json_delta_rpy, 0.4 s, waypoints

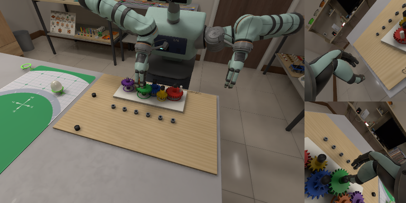R 576 -29 100, 0 0 -100, 100 0 0, 28, tips 13 19 105, 20 60 106, 6 60 105. L 496 296 127, 1 0 -100, -100 1 -1, 35, tips 13 -15 104, 20 -63 106, 5 -63 106. Base. Camera 1075 151 482, -71 -19 -67, -29 96 3

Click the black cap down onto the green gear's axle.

{"right": {"position": {"x": -0.3, "y": -0.4, "z": -14.7}, "rotation": {"roll": -0.1, "pitch": 0.1, "yaw": -0.1}, "grip": 0.36, "thumb": {"thumb_x": -1.0, "thumb_y": -0.6, "thumb_z": -0.2}, "index": {"index_x": -0.1, "index_y": 0.9, "index_z": 0.1}, "middle": {"middle_x": 0.0, "middle_y": 0.3, "middle_z": 0.0}}, "left": {"position": {"x": 0.7, "y": -0.7, "z": -0.1}, "rotation": {"roll": 0.1, "pitch": 0.0, "yaw": 0.5}, "grip": 0.44, "thumb": {"thumb_x": -0.2, "thumb_y": 0.5, "thumb_z": 0.4}, "index": {"index_x": 0.0, "index_y": 0.4, "index_z": 0.0}}, "base": {"forward": -0.4, "left": 0.1, "turn_left": 0.0}}
